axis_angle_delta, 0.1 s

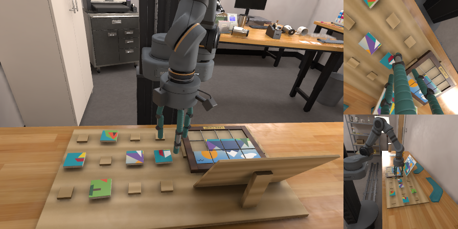R 465 -22 72, -1 1 -100, -100 0 1, 72. Base. Camera 931 -130 483, -81 16 -56, 14 99 8

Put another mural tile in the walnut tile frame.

position: 0.7 -5.3 -0.1; rotation: -0.33 -0.15 -0.93 0.6
base: 0.0 0.0 0.0
